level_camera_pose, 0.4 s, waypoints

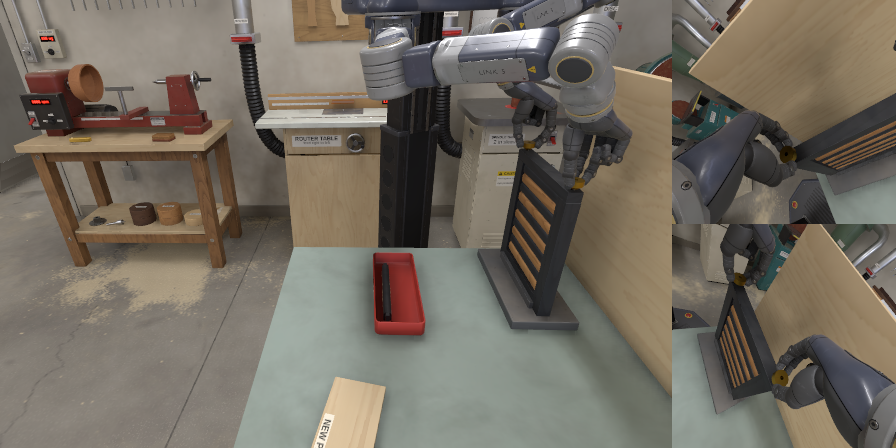R 401 262 641, 0 100 0, 81 0 59, 19, tips 15 29 125, 24 63 126, 6 64 126, -10 40 64, -21 39 57. L 417 264 862, -1 100 0, -100 -1 -1, 19, tips 15 -28 124, 23 -62 125, 6 -62 125, -9 -40 63, -21 -39 57. Base. Camera 578, -1 47 88, 100 3 0
R600566410500600500581500559019t500500500i500500500m500500500r500500500l500500500 L604566465499600500400499499019t500500500i500500500m500500500r500500500l500500500 B500500500

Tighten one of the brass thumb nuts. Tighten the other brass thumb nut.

R600565410500600499600500498004t501517495i499493498m500491497r500500496l501500497 L604566465500600501419499559005t502479493i498510497m500507497r500500495l500499496
